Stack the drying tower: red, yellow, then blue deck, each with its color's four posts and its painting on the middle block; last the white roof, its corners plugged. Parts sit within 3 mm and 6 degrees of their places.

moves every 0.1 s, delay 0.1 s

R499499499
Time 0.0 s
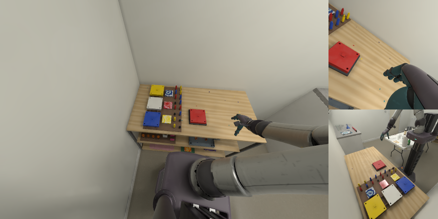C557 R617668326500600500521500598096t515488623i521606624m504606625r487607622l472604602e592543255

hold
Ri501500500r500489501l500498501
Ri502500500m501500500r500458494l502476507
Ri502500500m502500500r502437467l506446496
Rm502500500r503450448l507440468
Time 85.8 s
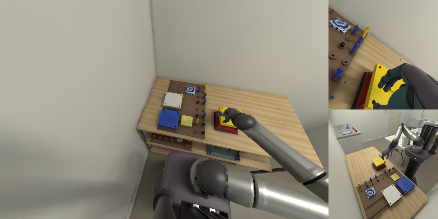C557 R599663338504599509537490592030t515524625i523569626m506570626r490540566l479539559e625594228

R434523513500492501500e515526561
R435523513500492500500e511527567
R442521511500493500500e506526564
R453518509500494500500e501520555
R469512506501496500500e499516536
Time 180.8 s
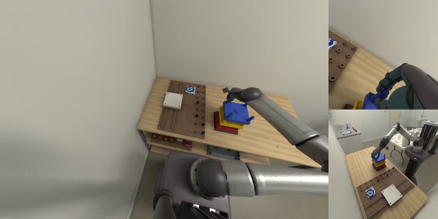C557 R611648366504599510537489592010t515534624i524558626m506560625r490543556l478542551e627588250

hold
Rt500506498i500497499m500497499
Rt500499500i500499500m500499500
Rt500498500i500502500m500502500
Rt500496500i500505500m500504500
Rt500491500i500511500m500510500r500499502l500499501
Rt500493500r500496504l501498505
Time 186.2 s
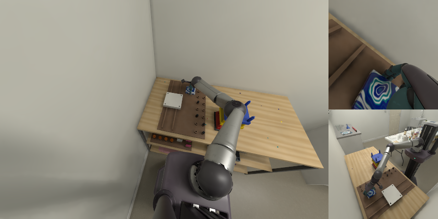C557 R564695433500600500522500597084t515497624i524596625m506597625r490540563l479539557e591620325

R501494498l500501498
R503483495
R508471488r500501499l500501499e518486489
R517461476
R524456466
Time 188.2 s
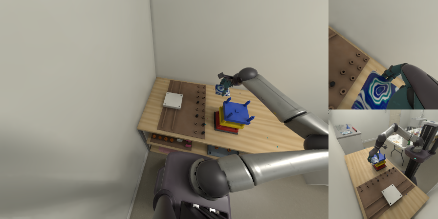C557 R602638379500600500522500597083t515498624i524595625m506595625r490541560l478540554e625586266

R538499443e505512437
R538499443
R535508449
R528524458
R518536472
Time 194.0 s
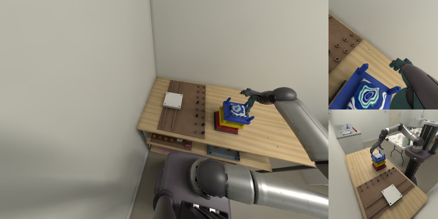C557 R623639349500600500524500597096t515464607i521630607m504631608r488630605l469622587e626591233

R463501519499498500500
R451502524498497500500
R443502528498497500500
R440503530498497500500e498485549
R439503531498497500500e497488552
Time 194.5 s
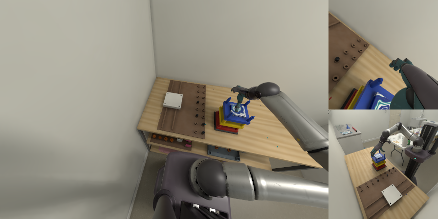C557 R608639357500600498521502598096t515464606i521630607m504631608r488630604l469625583e626586244

R439505531498497500500e494489555
R440510530498497500500e492492556
R442516529e490496556
R444524527499498501500
R446530526499497501500
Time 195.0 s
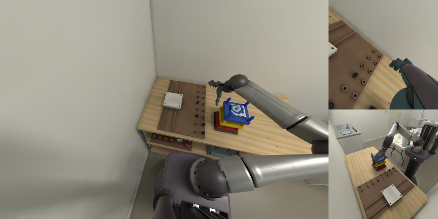C557 R583643370500600495517505598096t515463606i521630607m504631608r488630604l469625583e623582267

R447533526498497501500
R447534526498497500500e481513558
R448534526e478516557
R448534525499498500500e476519555
R448534526499497500500e473521553
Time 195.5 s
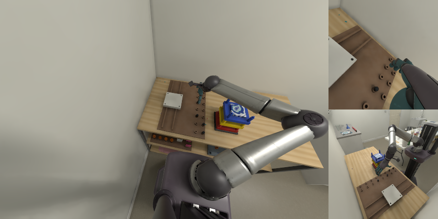C557 R560657381499600492514508599096t515463606i521630607m504631608r488631604l469625583e616586291

R448534526499497500500e469522552
R448534526499497500500e466523550
R448534525499498500500e463523547
R449533525499498501500e462525543
R452532524499498501500e461526539
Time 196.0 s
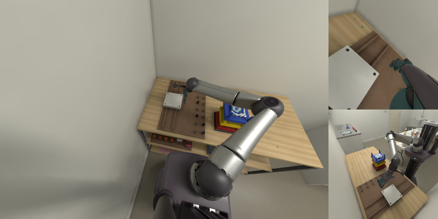C557 R539671392499599489510511599096t515463606i521630607m504631608r488630604l469625583e603595313

R459527520499498500500e467523530
R468522515
R480513509500499500500
hold
hold
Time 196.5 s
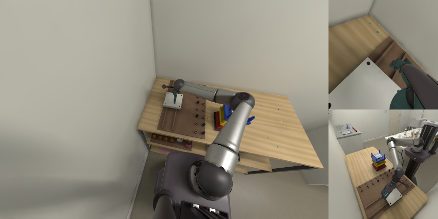C557 R522683400500599487508513599096t515463606i521630607m504631608r488630604l469625583e590604325

hold
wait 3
R502498499
hold
hold
hold
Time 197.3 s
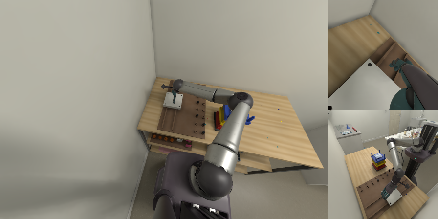C557 R522683401499599488507512599096t515463606i521630607m504631608r488630604l469625583e590604325

hold
R498503498500504500500
R495507498500508500500
R491512498500512500500
R490514498500513500500
R491517498500511500500
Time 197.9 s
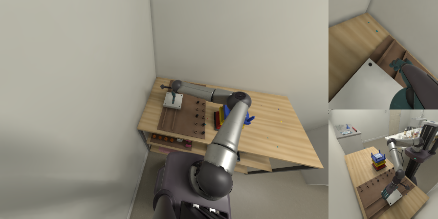C557 R521685401498599488515513598096t515463606i521630607m504631608r488631604l469625583e587605327

R495518498500508500500
R497516495
R498510491
R497505485
R496501478e506500497
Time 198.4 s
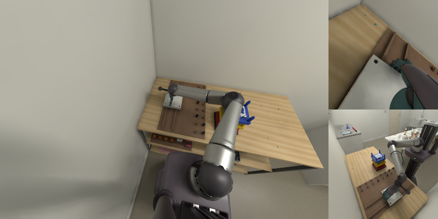C557 R518692399497599488525513596096t515463606i521630607m504631608r488631604l469625583e583608329

R494500471e507498496
R493499466e507498496
R492499463e507497496
R492499462
R491500461i501498501r500500501
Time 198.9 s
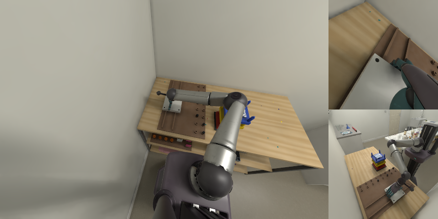C557 R515692388497599488525512596096t515463606i521631607m504631608r488631604l469625583e586607328

R492500461
R492500461500500500500
R492499461e503497498
R492499462e502501499
R491499461i499499501
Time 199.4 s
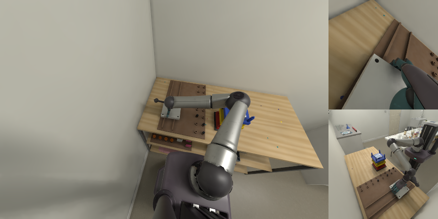C557 R512693372497599488525512596096t515463606i522630607m504631608r488631604l469625583e588605327

R491499461r500499500
R491499461
R492499461e497501502
R492499462e495503503
R492500462e493504504
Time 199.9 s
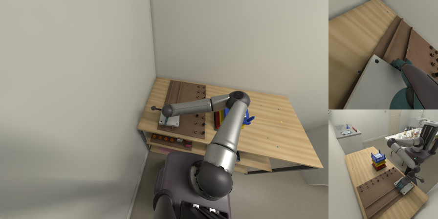C557 R508692356497599488525512596096t515463606i521629607m504631608r488631604l469625583e587604327

R492500463i500500499e492504505
R492500466i500500499r500499501
R494498471i500501500
R497491482
R499481493
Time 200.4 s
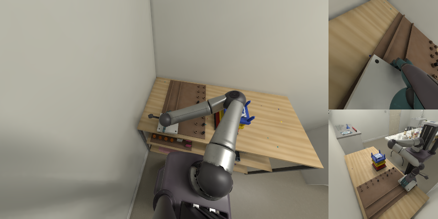C557 R504692342497599488525512596096t515463606i521630606m504631608r488631604l469625583e584605329

R500468499i500499500e505482494
R501460501e508478492
R501460500e507477491
R501466499e506482493
R500479499e503490496
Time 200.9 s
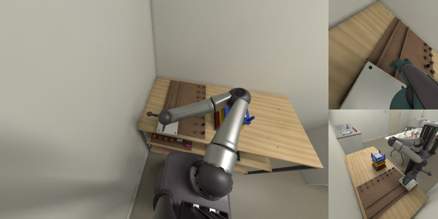C557 R504680341497599488525512596096t515463606i521629607m504631608r488630605l469625583e585598327

R500489499e502495498
hold
hold
hold
B499499500
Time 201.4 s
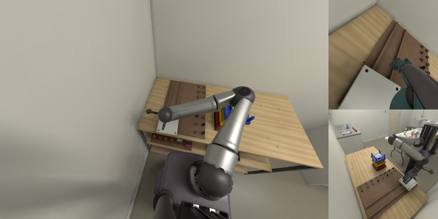C557 R504675341497599488525512596096t515463606i521629607m504631608r488630605l469625583e586596326

B493496500
B482490500
B469482500
B458476501
B451471501
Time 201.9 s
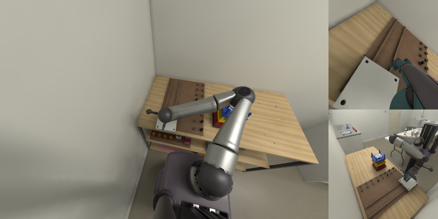C557 R504675340497599488525513596096t515463606i521629607m504631608r488630605l469625583e586595327

B448470500
B448470500
B452472501
B459476501
B470482500
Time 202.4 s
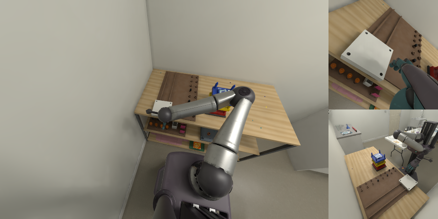C557 R504675341497599488525512596096t515463606i521629607m504631608r488630605l469625583e585596329

Rr500501500 B482489500
hold
hold
hold
hold
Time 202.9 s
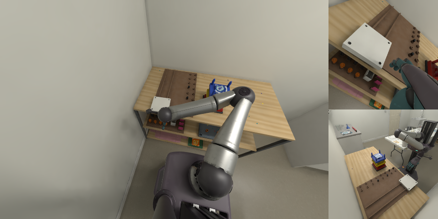C557 R504675341497599488525512596096t515463606i521629607m504631608r488631605l469625583e586596326

hold
hold
Rt500501501i500499502m500499501r500499500
Rt500506507i501493508m500495505r500487506l500497504
Rt502513511i502485513m501487510r499445508l502474519
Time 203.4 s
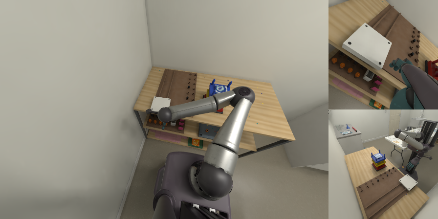C557 R504675341497599488525512596096t515464607i521629608m504630609r488630605l469625583e586596326

Rt501519513i502477515m502485512r501417481l507433515
Rt501518510i502486508m502483511r503430456l509421482
Ri501490505m501487508r503467459l506446459
Rt499506502r501493481l503481466
Rt499502501i500498501l501498487
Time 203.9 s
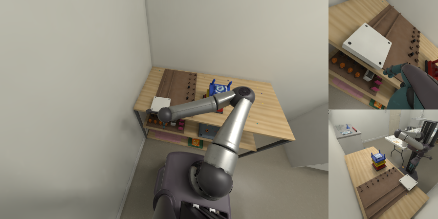C557 R504675341497599488525512596096t516487623i524607624m506608625r490540572l478539570e586596326

Rm500499500r500500495l501500494
Rr500500498l501500498
Rr500500498l500500498
Rr500500499l500500498
R500499500500502501500
R498499501500505503500r500500499
R496499502501509505500
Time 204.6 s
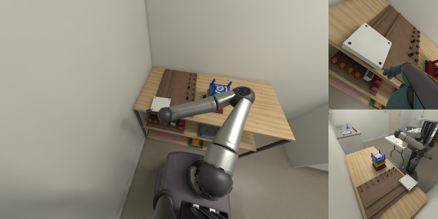C557 R504675341497599488525512596096t515488623i524606624m506606625r490540567l479539560e586596326

R494499504501513507500e497501502
R493498505501517509500e496500502
R491498507501520512500e496501502
R490497508501524513500e496504504
R489497509501527515500e495505504
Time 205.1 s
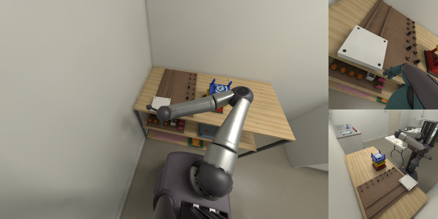C557 R501674343484598491542515589096t515488623i524606624m506606625r490540566l479539560e585596327

R489497511501531516500e495504504
R489497512501534518500e493506504
R488497513501537519500e492506505
R489496513501539519500e493505505
R490496514501541519500e492505505
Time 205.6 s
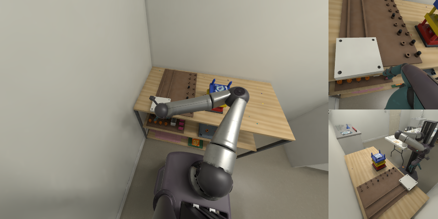C557 R495673348460591505572528563096t515488623i524606624m506606625r490540566l479539560e582599329

R491496515501543520500e491506505
R492496514500545520500e492506505
R493497513500546520500e491508506
R495497512500546519500e492506505
R496498510500546518500e492506505
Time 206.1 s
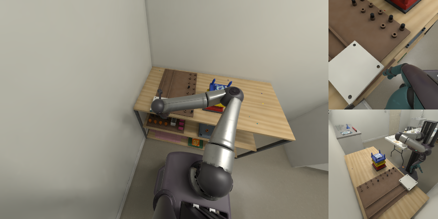C557 R490671356448578536585551511096t515488623i524606624m506606625r490540566l479539560e578601331

R497499509499546518500e490508505
R498499507499546517500e491508505
R499500506499545516500e492505504
R499501504499543514500
R499501502498540513500
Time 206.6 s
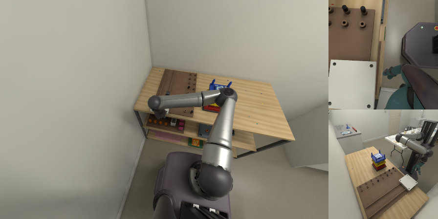C557 R489671361465567566559570460096t515488623i524606624m506606625r490540566l479539560e574604333

R499501500498538512500
R499501499498535511500
R499501498498532509500
R499501498498529508500e495501502
R499501497499525507500
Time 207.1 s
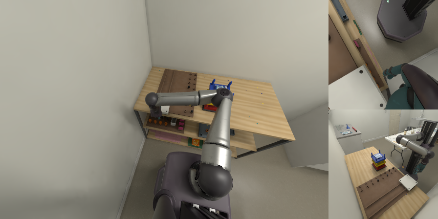C557 R490672363494565576517575437096t515488623i524606624m506606625r490540566l479539560e571607334

R499501498499521506500
R499501497499517504500
R499500497499512503500
R500499498500508502500
hold
